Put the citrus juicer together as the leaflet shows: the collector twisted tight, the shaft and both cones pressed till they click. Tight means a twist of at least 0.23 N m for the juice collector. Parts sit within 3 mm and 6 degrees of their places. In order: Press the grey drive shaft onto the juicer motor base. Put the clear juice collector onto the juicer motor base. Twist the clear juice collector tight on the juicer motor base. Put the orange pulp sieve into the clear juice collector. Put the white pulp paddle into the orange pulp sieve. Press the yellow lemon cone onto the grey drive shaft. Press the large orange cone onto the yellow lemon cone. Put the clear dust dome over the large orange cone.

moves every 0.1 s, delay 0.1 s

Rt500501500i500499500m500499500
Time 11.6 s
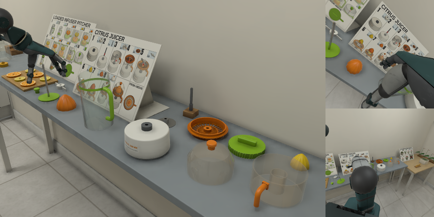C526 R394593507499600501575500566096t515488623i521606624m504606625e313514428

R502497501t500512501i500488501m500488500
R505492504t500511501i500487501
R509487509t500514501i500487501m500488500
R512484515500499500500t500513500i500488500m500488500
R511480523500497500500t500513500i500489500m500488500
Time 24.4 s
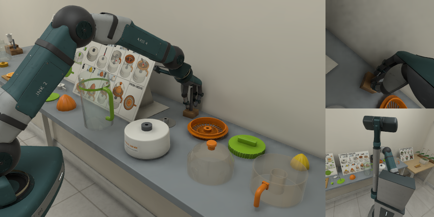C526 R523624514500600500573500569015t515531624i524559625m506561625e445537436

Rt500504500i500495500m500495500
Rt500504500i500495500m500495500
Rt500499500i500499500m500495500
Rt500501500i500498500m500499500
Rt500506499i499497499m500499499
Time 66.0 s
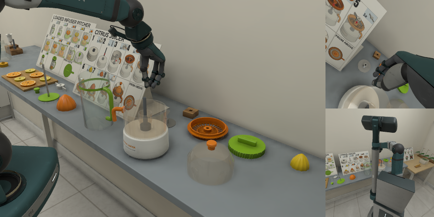C526 R492590481487599489575517564004t515538625i524556625m506556625e413515409

R552515512505505494500
R552518509505505494500
R552521504504505494500
R551524500504505495500
R547529496503506495500
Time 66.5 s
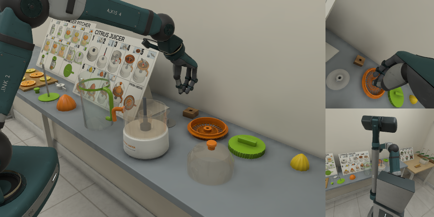C526 R519600486495600497581506558004t515538625i524556625m506556625e430523418

R542534493503505496500
R533535493502504497500
R524534494501503497500
R514528495501502498500
R507521497
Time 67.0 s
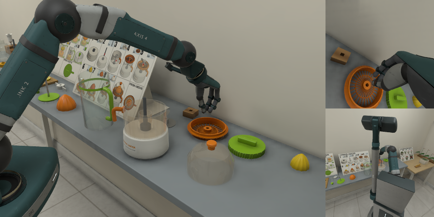C526 R534617484499600500585501552004t515538625i524556625m506556625e442531423

R503511498
hold
hold
hold
R499504499t500494500i500506500m500506500
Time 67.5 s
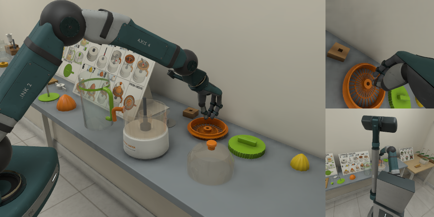C526 R535620483500600500585500552004t515538625i524556625m506556625e443532423

R499508499t500482500i500517500m500516500
R500513499t500480500m500516500
R500515500i500515500m500515500
R500516500
R500514500
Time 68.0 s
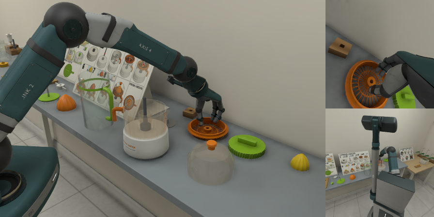C526 R535627483500600500585500552043t515518625i524576625m507575625e445534424

R500512499i500501500
R500508499
R500506500
R500505500
R500504500
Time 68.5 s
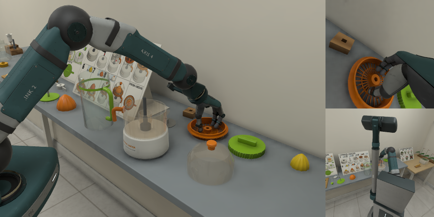C526 R535631483500600500585500552045t515517625i524577625m507577625e446535425

hold
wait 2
Rt500506500i500495500m500495500
hold
Rt500506500i500495500m500495500
Rt500505500i500495500m500495500
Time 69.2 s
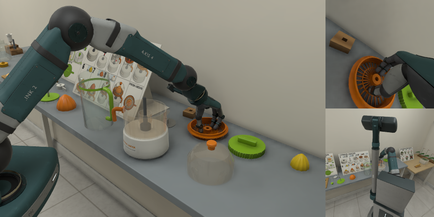C526 R535632483500600500585500552036t515521625i524573625m506573625e447535425

Rt500505500i500495500m500495500
Ri500495500m500495500
Rt500505500i500495500m500495500
Rt500505500i500495500m500495500
Rt500505500i500495500m500495500
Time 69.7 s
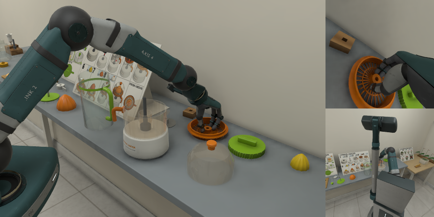C526 R535632483500600500585500552024t515527625i524566625m506566626e447535425

Rt500502500i500499500m500499500
Rt501509497i499497499m500496498
Rt501517495i499494498m499493497
Rt502521493i498491497m499491496
Rt502519494
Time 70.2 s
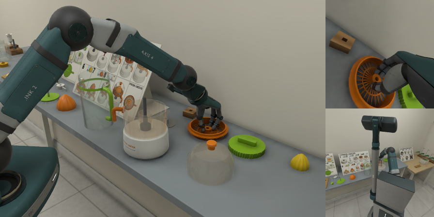C526 R535632483500600500585500552019t515530624i524564625m506564625e447535425

R500497500t502519494i498490497m500489496
R500491500
R499484500
R499478499
R498470499
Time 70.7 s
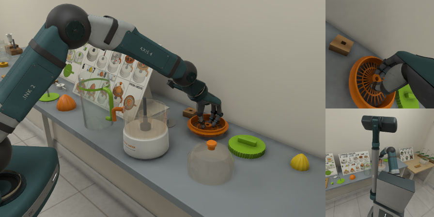C526 R535626483500600500585500552019t516530624i524564625m506564625e444533424

R495462498
R490454496
R485450493
R479452489
R472455487500499500500
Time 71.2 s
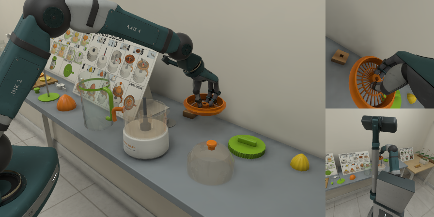C526 R528603480500600500585500552019t516530624i524564625m506564625e434524417

R466460485t500520494i499490497m500490496
R462465482
R459470481499499501500
R456475480499498501500
R453480479
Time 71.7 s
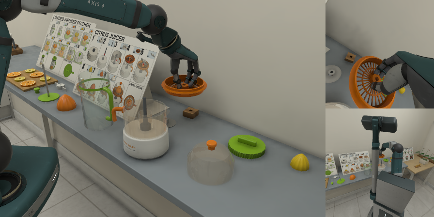C526 R508585471501600500584499554019t514530624i524563625m506564625e413515405

R452485478500499501500
R455491480500498501500
R461497483
R469503486499498501500t503520493
R478508490
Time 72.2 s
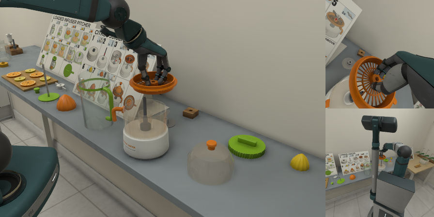C526 R487581461501600500583499556019t514530624i524563625m506564625e393513392

R487508495
hold
R499501500
hold
hold
R500505498
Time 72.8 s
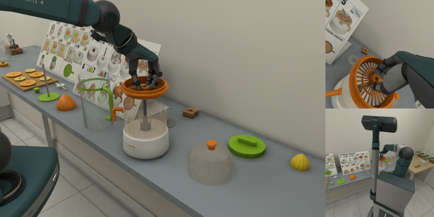C526 R484583459500600500582500557019t515530624i524563625m506564625e391513391

R499511496500501500500
R499512497
R499509499
R500507500
R500506499
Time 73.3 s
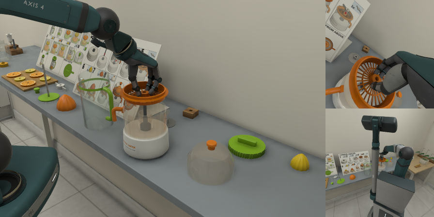C526 R483588458500600500583500556019t515530624i524563625m506564625e391513391

hold
R500501500
hold
hold
R500506500
R500513500
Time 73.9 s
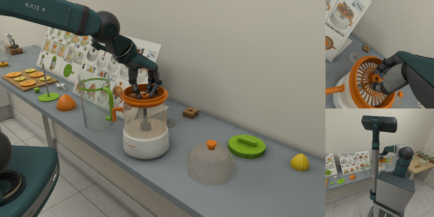C526 R483589458500600500583500556019t515530624i524563625m506564625e391513391

R500518500
R500519500
R500517499
R500513500t503519494
R500508500
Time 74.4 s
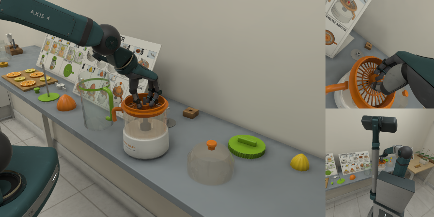C526 R483598458500600500583500556019t515530624i524563625m506564625e394513393

R500505500
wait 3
R500500500t501510497i499495498m500495498
R500499500t500501500i500500501m500499500
Rt500498500i500502500m500502500
R500498499t500496500i500504500m500504500
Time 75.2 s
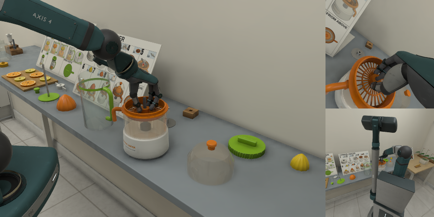C526 R483600458500600500583500556021t515528625i525564626m507564626e394513393

R500492499t500490499i500510499m500510499
R500484500t500483499i499518499m500518499
R500474500t500487500i499514500m500513500
R499467501t500493500i499507500
R495463505500498500500
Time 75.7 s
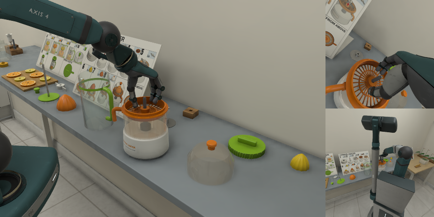C526 R483591458500600500583500556053t515513624i524581625m507581625e391513391

R490462512500496500500
R482467523500492500500
R474473533500489500500
R468481539500487501500
R465488543500487501500
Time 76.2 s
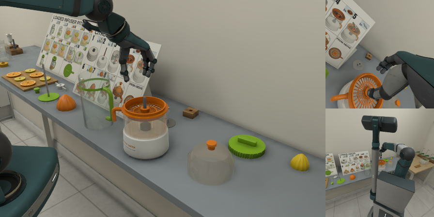C526 R475575469500600500575500566054t515512624i524581625m507581625e390513388

R463495545501487501500
R462499546501487501500
R462501546501487501500
R461504546500487501500
R461506546500488502500
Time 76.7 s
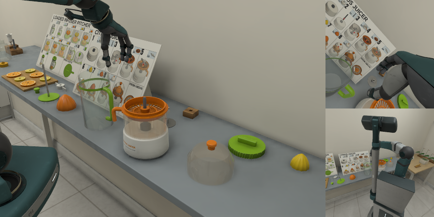C526 R457572491499600500557501582054t515512624i524581625m507581625e395513392

R461508546501489502500
R461510546501489501500
R461511545501489501500
R461512544500490501500
R461513544500491502500
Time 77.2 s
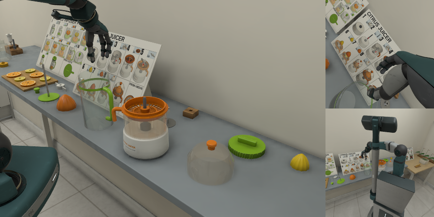C526 R438577513497600499539502592054t515512624i523581625m507581625e400513405

R462514544501492502500
R463515544501492501500
R463516543500492501500
R462517543500493501500
R463518543501493501500
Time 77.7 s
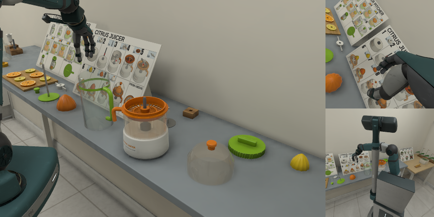C526 R420584535495600497524504597054t515512624i523581625m507581625e402518424

R463518542501494501500
R464519542500494501500
R464521541500495501500
R465522541501495501500
R465523540501495501500
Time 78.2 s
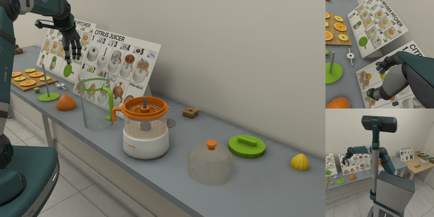C526 R401593557494600496513505599054t515512624i523581625m507581625e399528444

R466525540500495501500
R467527539500496501500
R469530537501496501500
R471532534501496500500
R476533528501497500500
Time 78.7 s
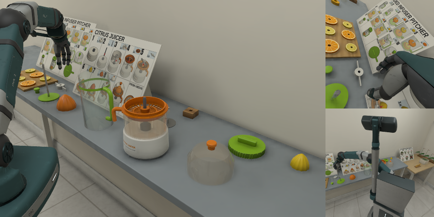C526 R385607577493600495505506600054t515512624i523581625m507581625e393548464

R482532521501498501500
R489526513
R493520508
R497511503
R499504501
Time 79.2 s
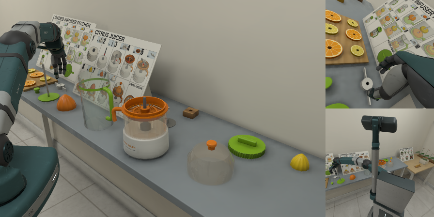C526 R378620585493600495502505600054t515512624i523581625m507581625e391559471

hold
hold
R500505498t500499500i500502500m500501500
R499510496
R499516496500499500500
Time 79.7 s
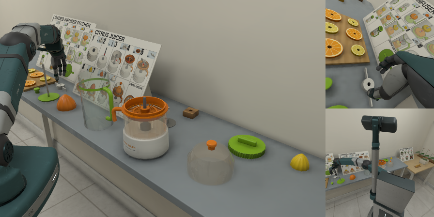C526 R378622585493600495502505600054t515512624i524581625m507582625e391558470

R500519498
R500517499
R500513500500500500500
R500510500
R500508500
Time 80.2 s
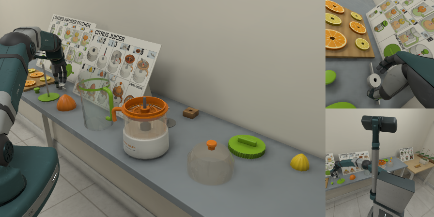C526 R377630584493600495502505600056t515512624i524582625m507582625e391560471

hold
hold
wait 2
Rt500506500i500495500m500495500
hold
Ri500495500m500495500
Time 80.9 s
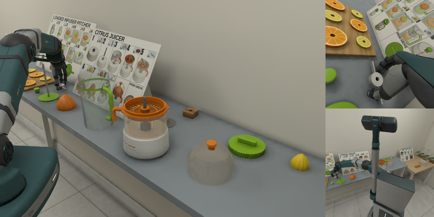C526 R377632584493600495502505600051t515514624i524580625m507580625e391560471

Rt500504500i500495500m500495500
Rt500504500i500495500m500495500
Rm500495500
Rt500503500i500496500m500495500
Rt500503500i500496500m500495500
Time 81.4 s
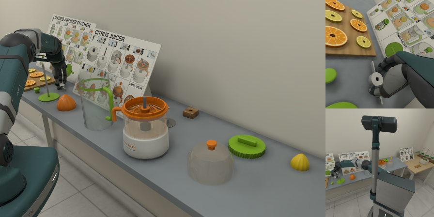C526 R377632584493600495502505600038t515520624i523573625m507572625e391560471

Rt500504500i500496500m500495500
Ri500496500m500495500
Rt500499500i500496500m500500499
Ri500496500m500501499
Rt500504499i501500500m500497499
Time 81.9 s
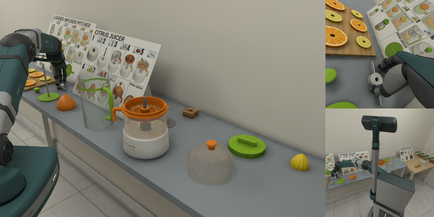C526 R377632584493600495502505600033t515521624i524568625m507569625e391560471

Rt501511498i500499499m500494499
Rt501512498i500498499
R500495500t500509499
R500488499t500509498i499496499
R499480499t500510498i499495499m499494498
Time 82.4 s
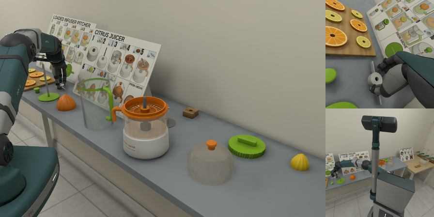C526 R377630584493600495502505600030t515523624i524568625m507568625e391559471

R498472498t501511498
R499463495m500493498
R503456491t501511498i499494499
R510453484500501500500
R517453479500502500500t500511498m500493498
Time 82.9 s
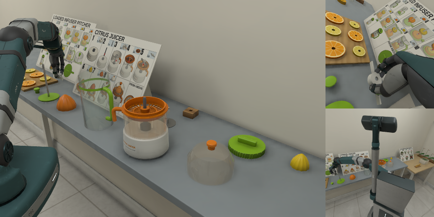C526 R378613581493600496502505600028t516524624i524568625m506567625e392550465

R523457474499504500500t500512498i499494499
R528462471499504500500t501514497i499493498m500492497
R532468469500505500500t501515496
R534472466500506500500
R536476464499506500500
